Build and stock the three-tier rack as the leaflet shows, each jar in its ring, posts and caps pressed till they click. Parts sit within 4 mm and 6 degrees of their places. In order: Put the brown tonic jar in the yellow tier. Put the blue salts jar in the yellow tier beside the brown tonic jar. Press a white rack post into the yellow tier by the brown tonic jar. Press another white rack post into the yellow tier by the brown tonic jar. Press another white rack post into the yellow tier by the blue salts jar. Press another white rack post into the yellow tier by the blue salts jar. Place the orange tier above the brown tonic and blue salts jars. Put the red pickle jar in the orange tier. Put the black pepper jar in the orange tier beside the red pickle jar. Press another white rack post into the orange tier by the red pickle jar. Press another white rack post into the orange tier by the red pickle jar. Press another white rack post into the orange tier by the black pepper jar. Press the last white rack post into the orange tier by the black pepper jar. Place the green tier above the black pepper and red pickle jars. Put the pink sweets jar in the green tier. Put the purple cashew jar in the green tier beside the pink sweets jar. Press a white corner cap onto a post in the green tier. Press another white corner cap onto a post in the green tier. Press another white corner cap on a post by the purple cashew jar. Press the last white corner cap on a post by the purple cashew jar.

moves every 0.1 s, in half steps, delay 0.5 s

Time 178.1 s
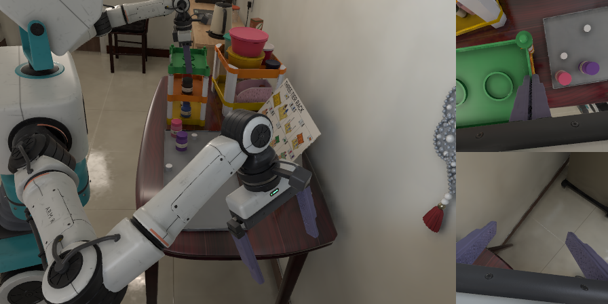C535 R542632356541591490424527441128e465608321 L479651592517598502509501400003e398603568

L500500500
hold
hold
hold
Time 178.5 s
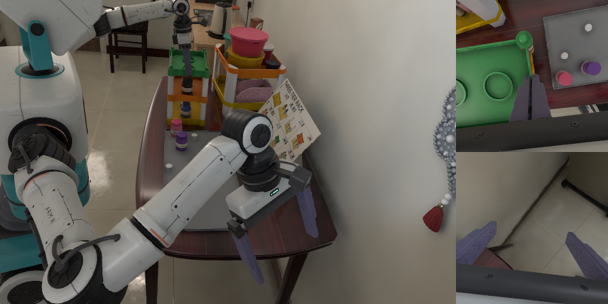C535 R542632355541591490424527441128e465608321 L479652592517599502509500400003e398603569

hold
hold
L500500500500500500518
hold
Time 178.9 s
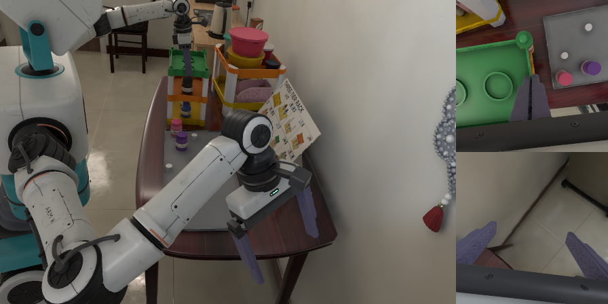C535 R542632355541591489424527441128e465608321 L479652592517599502509500400003e398603569

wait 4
L501498502
L500488500
L500474500500500500540
L500452500500500500540
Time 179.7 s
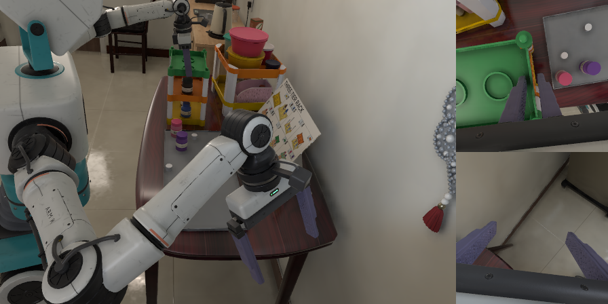C535 R542632355541591490424527441128e465608321 L479653592517599502509500400021e398603569

L500438496500500500540
L498446482502500499540
L492466467502500499540
L488496443500496496531
L484522423503490490500
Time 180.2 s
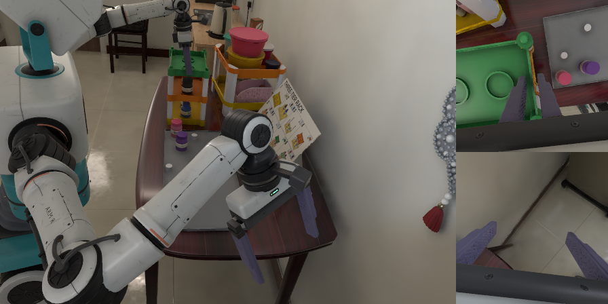C535 R542632356541591489424527441128e465608321 L479648592517599502509500400021e399601568

L481554426505482483500
L481580437504478477500
L485598452503474473500
L489608464505472473500
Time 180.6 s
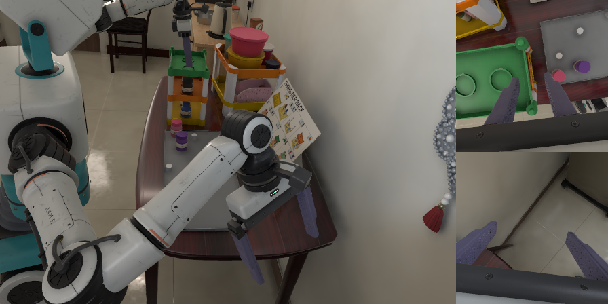C535 R542632355541591489424527441128e465608321 L478639587518598503510501400066e396599568

L494614477506476475500
L497612486504480477500e460530500
L497600492501488485500
L498584494500496494500
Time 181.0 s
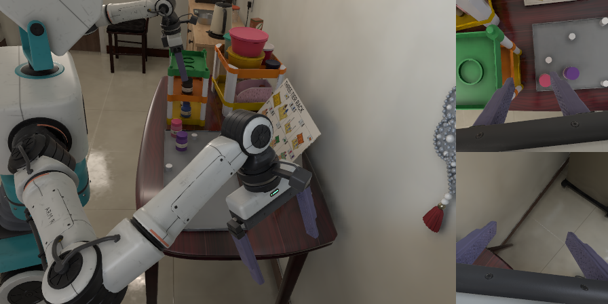C535 R542632355541591490424527441128e465608321 L474652572531595511524503403066e379608573

L497562499
L500538500
L500516500
L500504500
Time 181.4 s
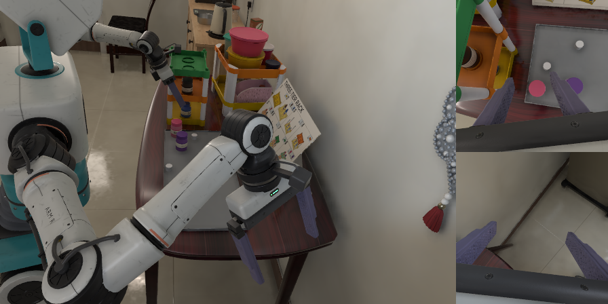C535 R542632356541591490424527441128e465608321 L473676567544587521541501409066e370615573

hold
hold
L498510501500498500500
L498522501
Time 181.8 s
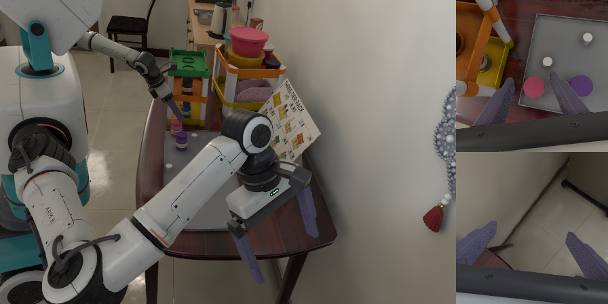C535 R542632356541591490424527441128e465608321 L473688567545586521542500409066e371617573

L500542500
L502556499
L500560500498500501500
L500552500
L500538500
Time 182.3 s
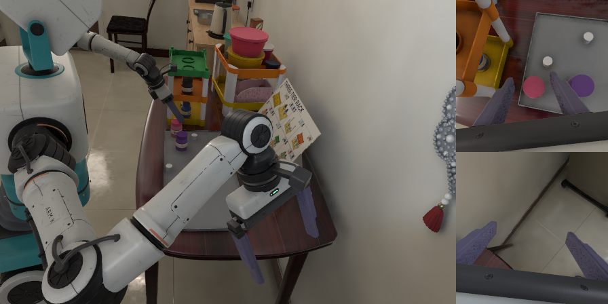C535 R542632355541591490424527441128e465608321 L472690567545586522543500410066e371618573

L499524498502500499468
L497512499
L500504500
hold
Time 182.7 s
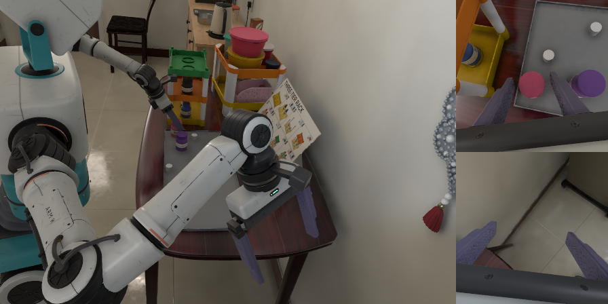C535 R542632355541591490424527441128e465608321 L473701567545587521543500410066e373622573

hold
hold
L500498500
L500486500
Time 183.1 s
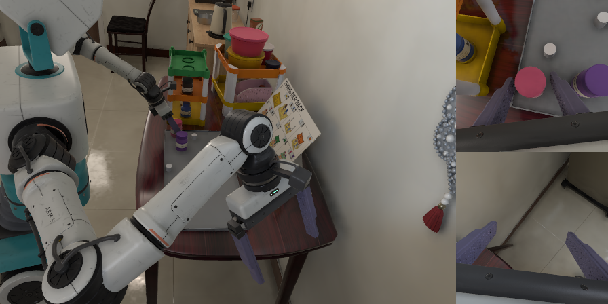C535 R542632355541591490424527441128e465608321 L472706567545587522543500410054e374623573

L500470500
L500442500e486476503
L503414501e486466503
L501392504
L502382506498500501500
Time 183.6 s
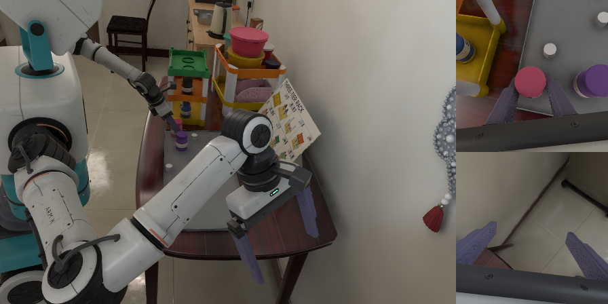C535 R542632356541591489424527441128e465608321 L472706567545587522543500410045e374623573

L504378511498496501500
L506376517500490500500
L510376526500486500500
L513380536500484500500e529460498
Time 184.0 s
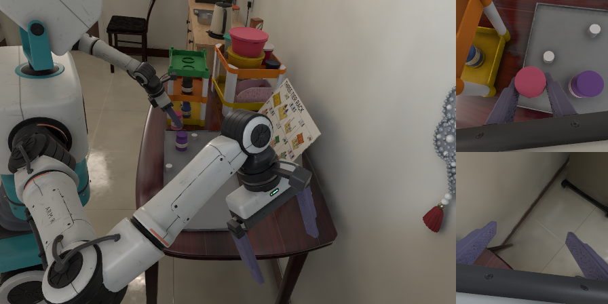C535 R542632355541591489424527441128e465608321 L472691567545586522543500410045e371617573

L515388548500482500500
L517396564502482499500
L514412584502482499500
L510430603500480500500
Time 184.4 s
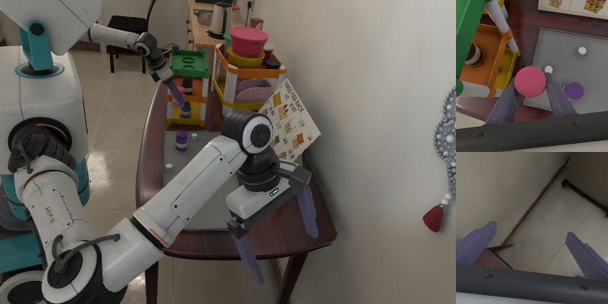C535 R542632356541591489424527441128e465608321 L473664570544587523547500412045e372611573

L504454616502480499500
L496478623502482499500
L491492627504486499500
L490504625504490499500
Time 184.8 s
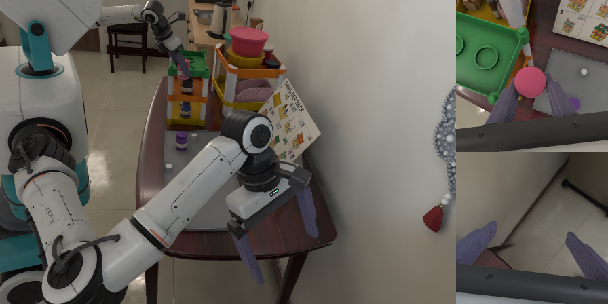C535 R542632355541591489424527441128e465608321 L477640582541587528558499419045e379603572

L495512613
L497520595
L497524561
L498524530
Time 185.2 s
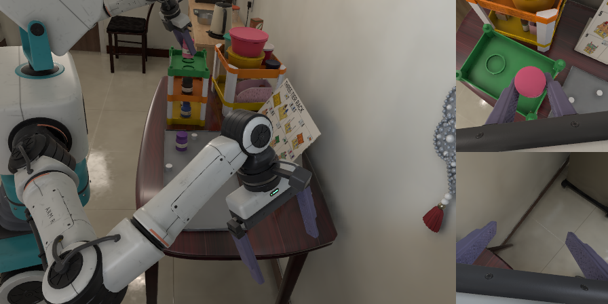C535 R542632355541591490424527441128e465608321 L477631608536587533569499427045e385601571

L500516511503498501500
hold
hold
hold
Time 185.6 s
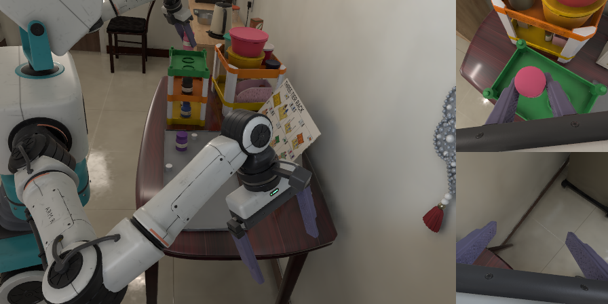C535 R542632356541591489424527441128e465608321 L476634630535587534571499429045e392601570

L502508499
L502518499
L502532499
L502540499
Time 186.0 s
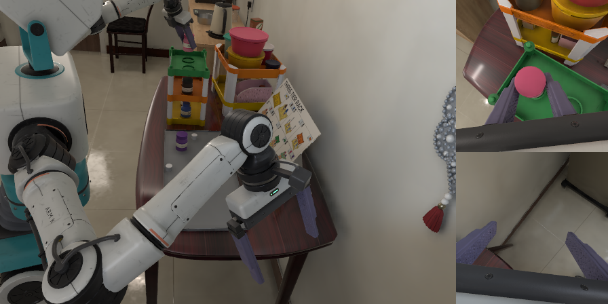C535 R542632355541591490424527441128e465608321 L476637632535587536571500430045e392602570

L502538499
L500528500
L499520498
L499516498
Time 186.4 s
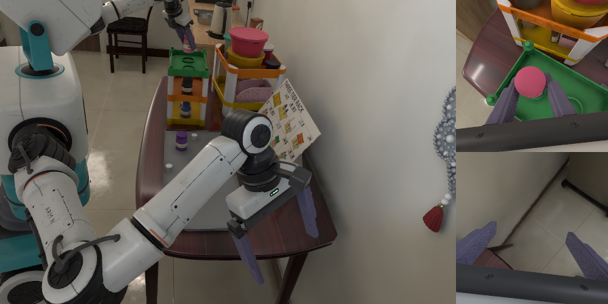C535 R542632355541591490424527441128e465608321 L476639632535587536571500430045e391604571

hold
hold
L500500500
hold
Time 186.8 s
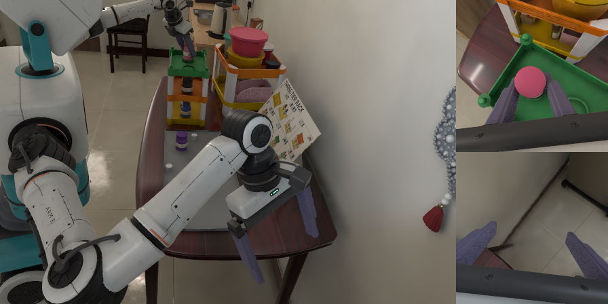C535 R542632356541591490424527441128e465608321 L477647632535587536571500430045e390607571

L500500500500500500516
hold
hold
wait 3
L500498500
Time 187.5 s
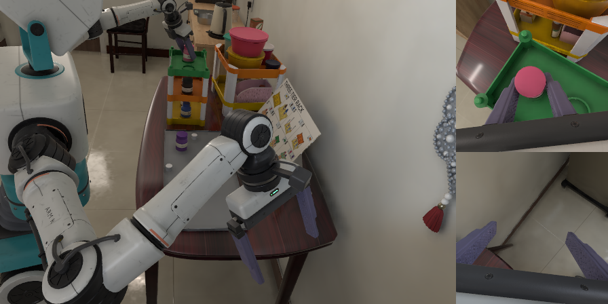C535 R542632355541591490424527441128e465608321 L477649632535587536571500430045e389607571

L500486500
L500470500
L500446500e508470493
L502426499500500500506
L501426491
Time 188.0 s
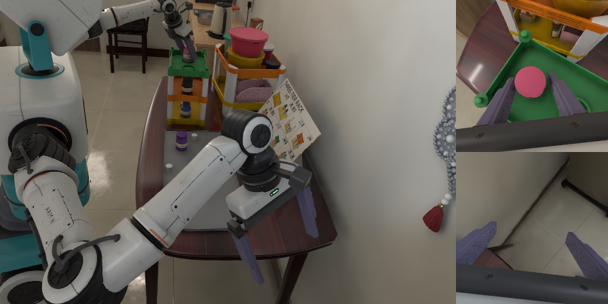C535 R542632355541591489424527441128e465608321 L477649632535587536571500430061e389607571

L500442477
L502464446
L504484413
L506504389
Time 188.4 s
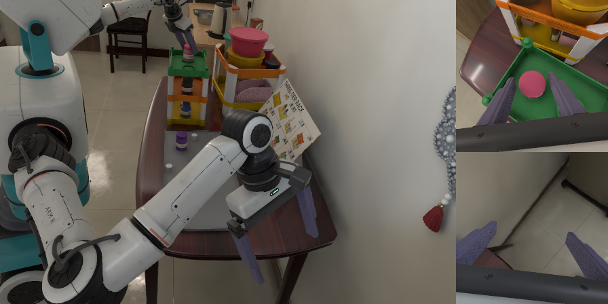C535 R542632356541591489424527441128e465608321 L477637632535587536571500430061e392601570

L506520378
L508536376
L508546376496502501500
L507556380493502505500
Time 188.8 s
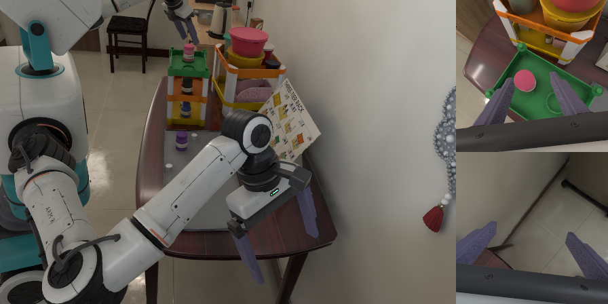C535 R542632356541591489424527441128e465608321 L477629620535586536571500430067e389599570

L505566385490500508500
L504576390489500510500e525508497
L504584396489502510500e526508497
L503592403488502509500
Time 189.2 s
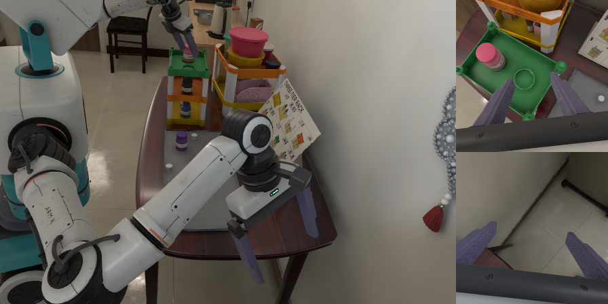C535 R542632355541591489424527441128e465608321 L478635593535586536571500430067e384602572

L499598411488502509500
L500602419490502508500
L500604425494500507500
L501600440
